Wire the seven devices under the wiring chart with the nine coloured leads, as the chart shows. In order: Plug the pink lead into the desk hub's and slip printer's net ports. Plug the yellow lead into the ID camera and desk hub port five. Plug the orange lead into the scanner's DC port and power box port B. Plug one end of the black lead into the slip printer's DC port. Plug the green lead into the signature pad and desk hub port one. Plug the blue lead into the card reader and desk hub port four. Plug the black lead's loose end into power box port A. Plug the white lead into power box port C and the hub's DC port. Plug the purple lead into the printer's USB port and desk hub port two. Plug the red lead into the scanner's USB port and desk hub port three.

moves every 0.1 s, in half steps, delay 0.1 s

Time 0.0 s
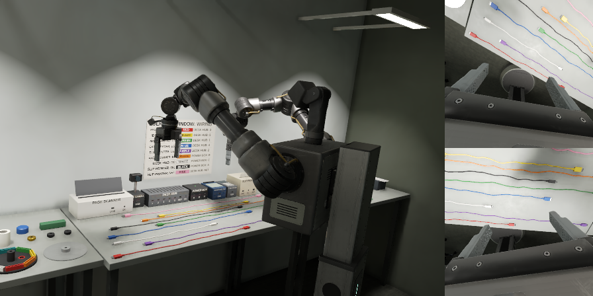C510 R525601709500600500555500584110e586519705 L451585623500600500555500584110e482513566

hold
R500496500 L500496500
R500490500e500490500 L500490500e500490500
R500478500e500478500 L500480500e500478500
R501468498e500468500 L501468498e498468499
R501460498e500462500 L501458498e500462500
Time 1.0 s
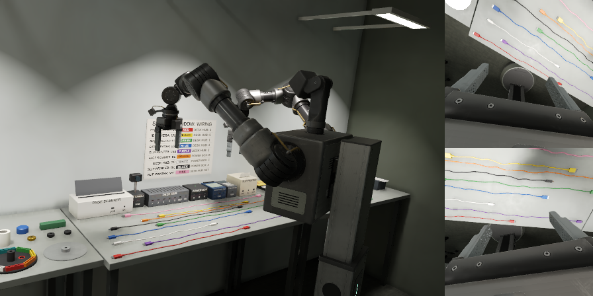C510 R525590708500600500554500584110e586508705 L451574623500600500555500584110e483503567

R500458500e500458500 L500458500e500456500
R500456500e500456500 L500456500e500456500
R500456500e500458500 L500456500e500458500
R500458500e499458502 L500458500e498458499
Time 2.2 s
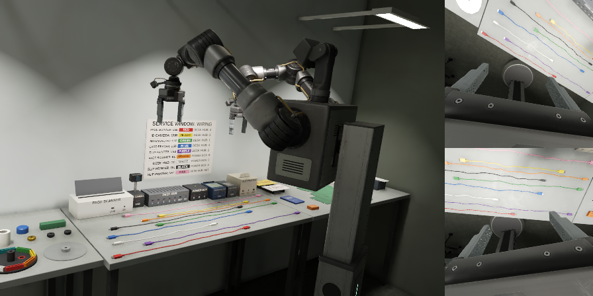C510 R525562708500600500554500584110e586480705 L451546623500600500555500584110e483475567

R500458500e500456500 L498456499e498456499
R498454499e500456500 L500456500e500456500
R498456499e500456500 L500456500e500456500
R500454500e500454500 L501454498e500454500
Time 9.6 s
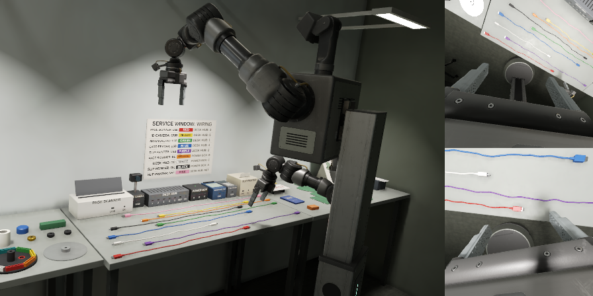C510 R553638669471594519555500584110e633604619 L452531623501600500559499581110e481457566

L512560510502528494500e469542500
L517568511504532493500e466548500
L521578512506536489500e461554497
L527586515509540489500e460562495
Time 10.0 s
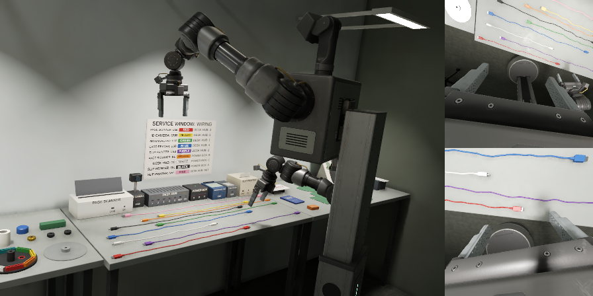C510 R553638669471594518555500584110e633604619 L455543625506600501574495567110e476464566

L534592515512544489500e458570491
L541598516515546489500e458576488
R500498500 L546598517517548488500e456588484
L550598518522550489500e457596480
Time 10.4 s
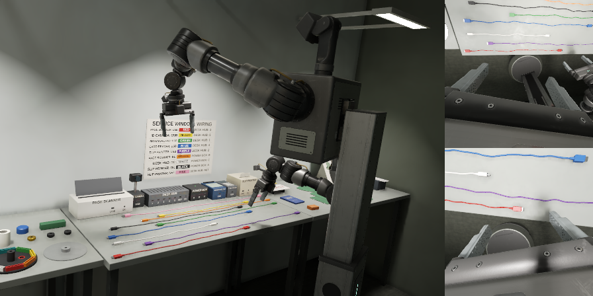C510 R553638669471594518555500584110e633604619 L462562629515599506590484541110e468478565

L556596520527550489500e459604474
L559592520532548490500e463606467
L561586517536546494500e468614460
Re502498501 L561578517539542496500e475618456
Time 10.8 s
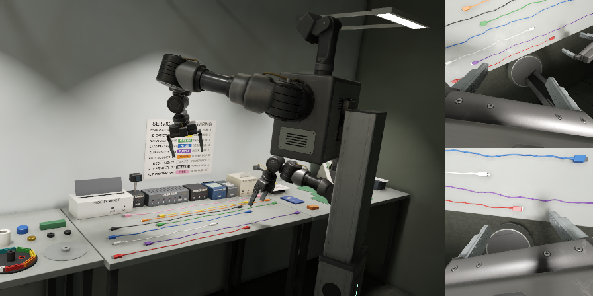C510 R553638669471594518555500584110e633604619 L473582633526595518596473503110e460498561

L560572516543538499500e481626451
L554564513544534503500e489624444
L544554510545530509500e498624436
L533548504545524511500e506622430
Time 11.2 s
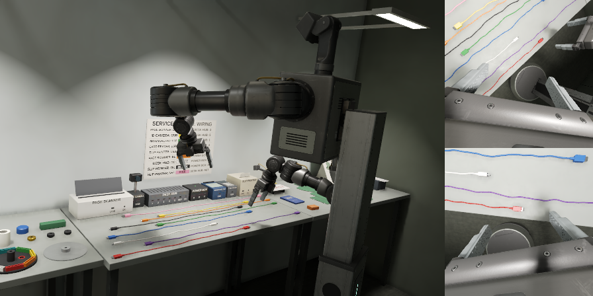C510 R553638669471594518555500584110e633604619 L484596636532587537593478470110e456522551

L524542496544518516500e515622422
L515536492542512522500e525618417
L506526492539504525500e535610420
L501518496536498525500e546606426
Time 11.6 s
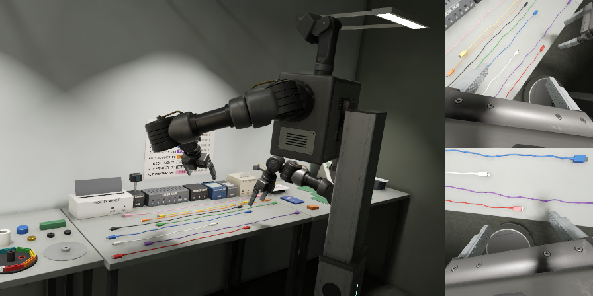C510 R553638669471594518555500584110e633604619 L489604635527577558590501456110e459547537

L499504504535492524500e555604437
L497492516533484522500e565602453
L495478525530474517500e576600467
L490468528528466510500e589600480
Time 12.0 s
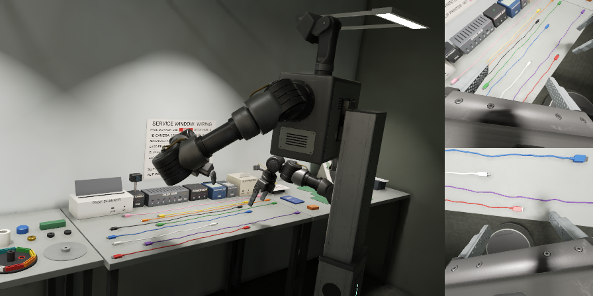C510 R553638669471594518555500584110e633604619 L488604637510565576590525466110e469567524

L481464523526458503500e600598489
L471472510522450495500e607594493
L461484488515446489500e616586495
L453500463507444485500e622576494
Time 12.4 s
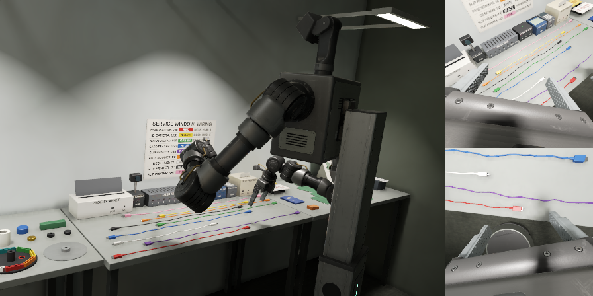C510 R553638669471594518555500584110e633604619 L483598639486552584596529498110e488586521

L448518441500442482500e626566492
L451538421495442478500e624554488
L460554404489446475500e624544488
L473564389485448472500e621534489
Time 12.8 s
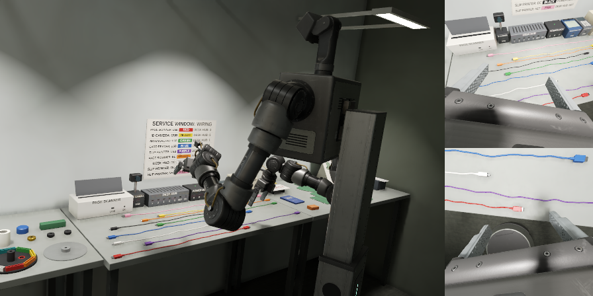C510 R553638669471594518555500584110e633604619 L473603626462557573592517535110e511599519

L486570382480452471500e614524488
L499574379480454471500e605516486
L510574378480460471500
L521568380480464471500
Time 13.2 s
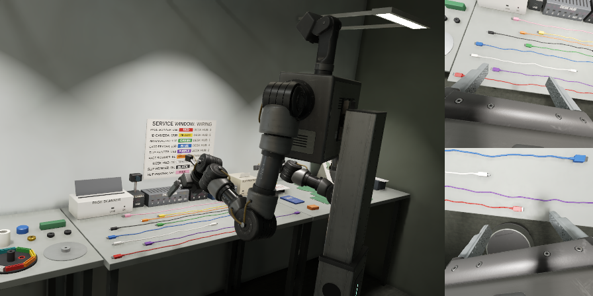C510 R553638669471594518555500584110e633603619 L471618602455574550579506561110e535605516

L529562386480468471500
L534554396482470472500e559496479
L537548408484474476500e546494473
L534538422485480480500e535494474
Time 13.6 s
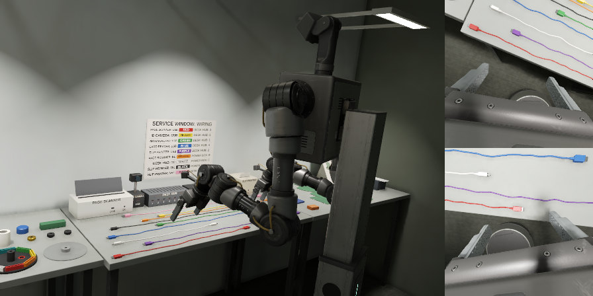C510 R553638669471594518555500584110e633604619 L478631579463588531565501576110e554605515

L531530435488484483500e533494486
L528524450492488485500e529494490
L521516465493490489500e519496493
L512510479
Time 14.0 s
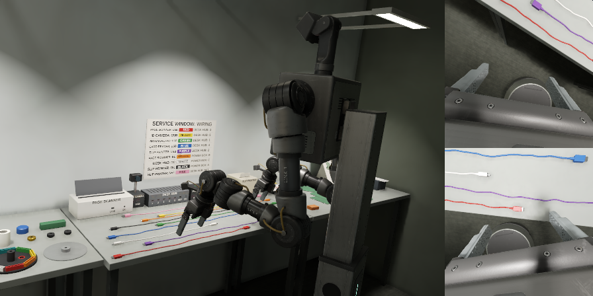C510 R553638669471594519555500584110e633604619 L484637566470593521556500583110e562604512

hold
L501500498
hold
hold
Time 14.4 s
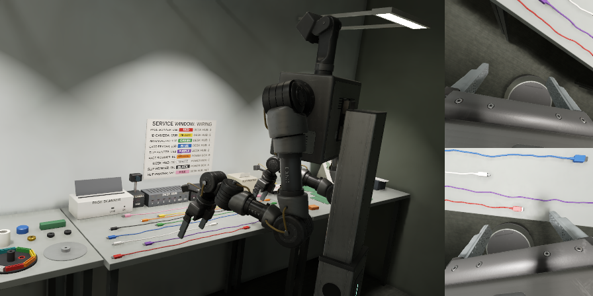C510 R553638669471594518555500584110e633604619 L485637565471594519555500583110e563603511

L500500500
B502500493
B506500479
B511500463
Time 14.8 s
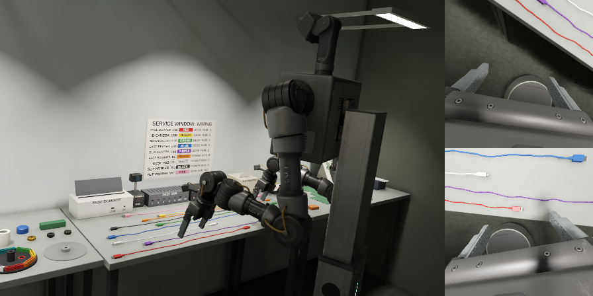C510 R555637670472594519556500583110e633604619 L485637566471594519556500583110e563603512

L498500506 B516499449
R499502504 B519499439
B521499432
R502500501 B521499430
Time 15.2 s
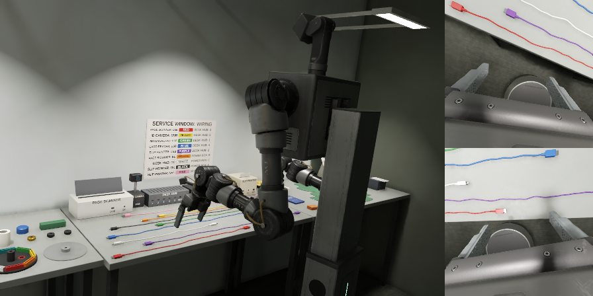C510 R566638680475594523568500573110e636604617 L480637589475594524569500573110e549604521

B521499431
B519499437
B516499447
B512499459
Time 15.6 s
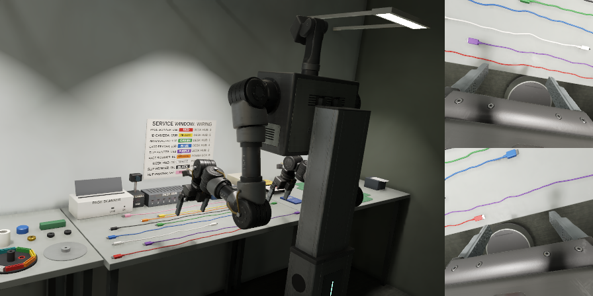C510 R583638689480594528582500558110e637603613 L480637617480594528582500557110e534604537

B508500474
R499498498 L501500496
L499500496
hold
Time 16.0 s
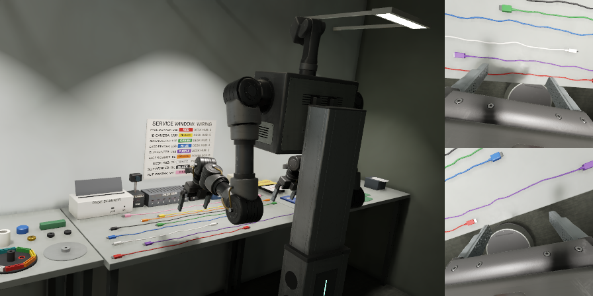C510 R588638692482594529585500552110e638604611 L481638626482594529586500552110e528604544

hold
hold
hold
B504500501
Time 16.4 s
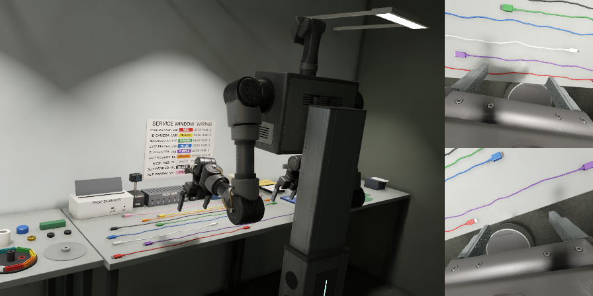C510 R588638691482594529585500552110e639604612 L481637626482594529585500552110e529603544

B516500503
B530500506
B536500507
B531500506
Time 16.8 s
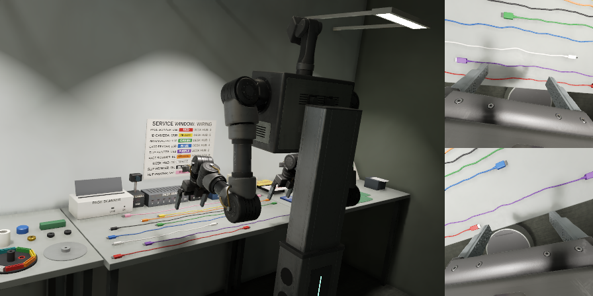C510 R582637698481594529585500553110e635604618 L477637631481594530585500553110e526603549

B517500504
B510500501
B518500500
B534500500
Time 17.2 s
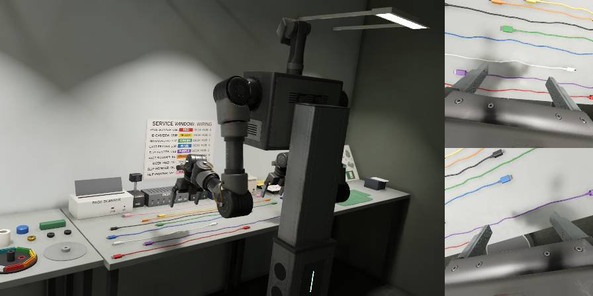C510 R577637705481594529584500554110e629604627 L471637637481594529584500554110e521604557

B546500500
B554500500
B556500500
B552500499
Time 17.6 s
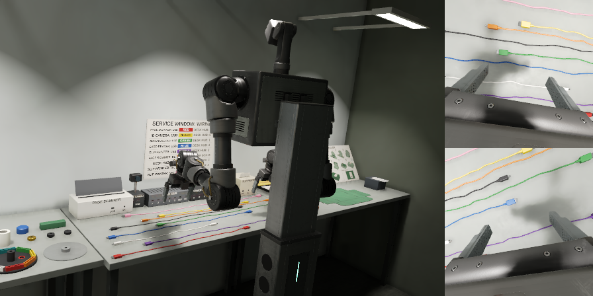C510 R564638724482594528584500554110e619604642 L459638656482594529584500554110e511603572

B543500499
B530500500
B516500501
B511500507
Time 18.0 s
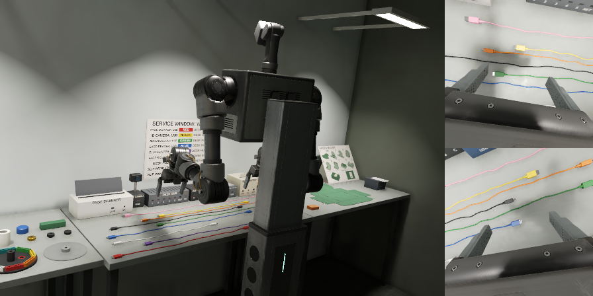C510 R556638738482594528584500554110e609604658 L451638670482594529584500554110e501603588

B519500521
B531501536
R491504508 L494504506 B536501541
B530501532
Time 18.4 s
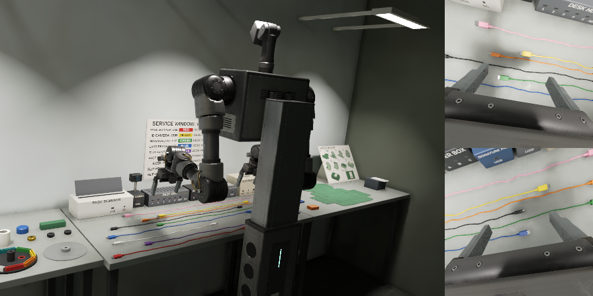C510 R543637744479594527580500560110e602603668 L443637669479594528580500560110e498603592

B515500517
R511494489
hold
hold
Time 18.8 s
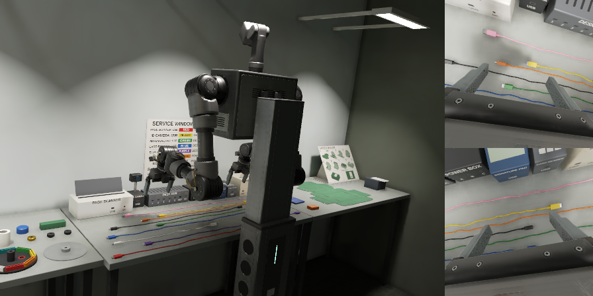C510 R533638750478594526577500564110e595604679 L437638670478594526577500564110e496604596

R496502505
hold
hold
L503498497
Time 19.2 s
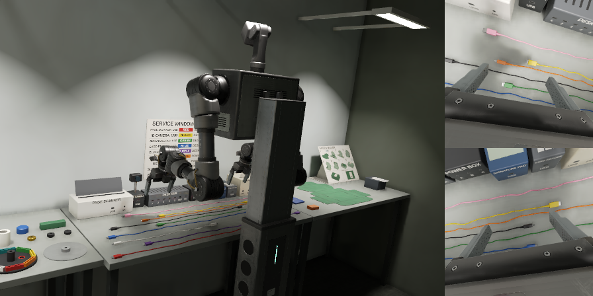C510 R533638750478594526577500564110e595604678 L437638670478594526577500563110e496603595

hold
hold
hold
E501500
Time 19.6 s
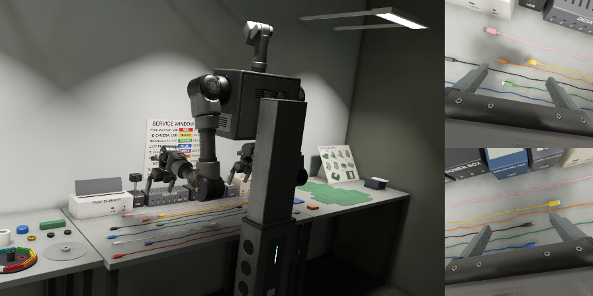C510 R534637749478594526577500564110e595604678 L438637669478594527577500563110e496603595

E516502
E540506
E562510
E566511
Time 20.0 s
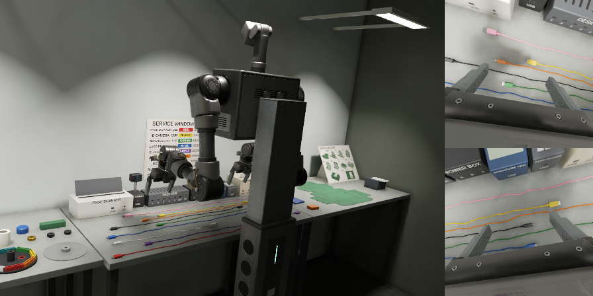C510 R534638749478594526577500564110e595604678 L438637669478594527577500563110e496603595

E548508
hold
hold
hold
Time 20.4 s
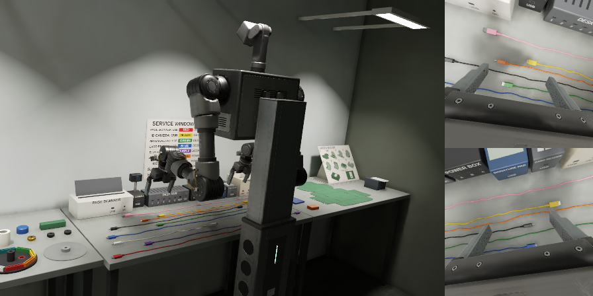C510 R534638749478594526577500564110e595604678 L437637670478594527577500563110e496603595

hold
hold
hold
R514502509500504500460 L495502496500494500460
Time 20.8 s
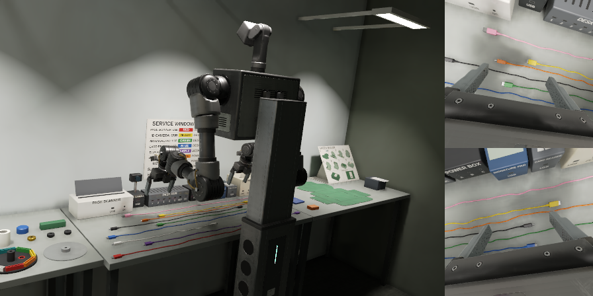C510 R534638749478594526577500564110e595604678 L437637670478594527577500563110e496603595

R527504517498508499460 L489504494498488499460
R536506525498520499460 L485506490498480499460
R540506530498530499460 L484508492497472497500
R546508535497536497500 L482510490497466497500
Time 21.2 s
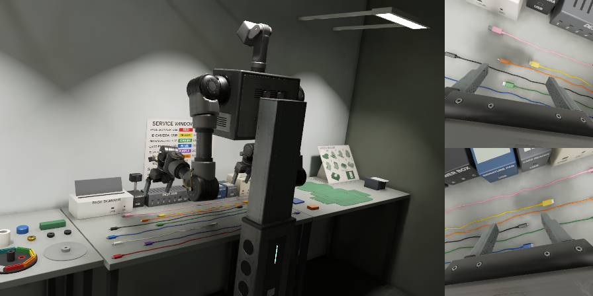C510 R539638753481594527583500556074e594603676 L435638668476594523570500571110e491604593

R547508537497538497500 L482510493498464496500
R546510538497540497500 L482510493498462496500
R545510537496538499500 L482510493498462496460
R545510537496538499500 L481510492498462496466
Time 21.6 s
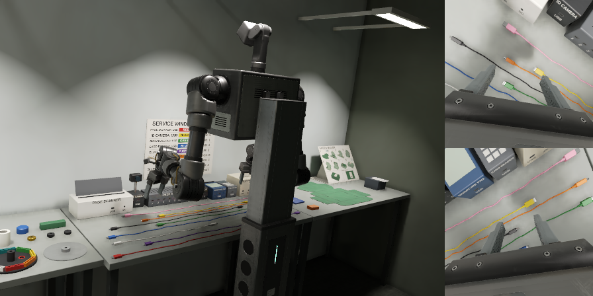C510 R548640760490595529595500532056e600604684 L432640666473595515550500587079e478603588

R543510536496540499500 L479510493499462494500
R543512539496540499500 L479512493499464494500
R543512539496540499500 L480512496498464496500
R543514539496538499500 L480512496498462496500
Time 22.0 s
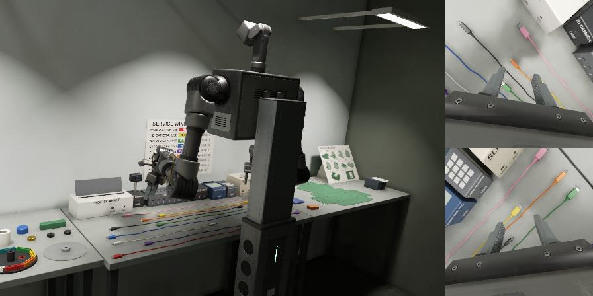C510 R557643768498596527600501505056e601604689 L427643665474596507525500597052e472603590

R542512540496538499500 L477512496498462496500
R538514539494538501500 L477514496499464494500
R539514540497540500500 L477516496501464496500
R536516541497540500500 L477518499501462496500
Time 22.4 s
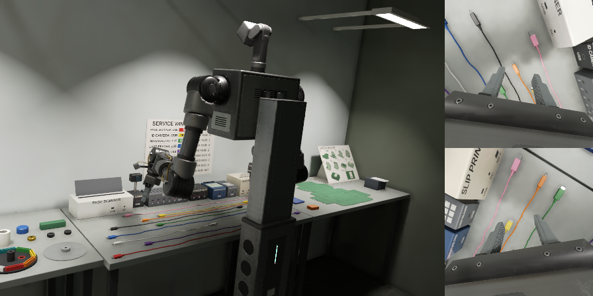C510 R565646776505597523598500478056e600604695 L423645664476597500499500600052e468603594

R535518542497538500500 L476518501501462496500
R532520542496538502500 L475518505501464496500
R531520544496540502500 L473520504501464496500
R529522547496540502500 L471522507501462496500
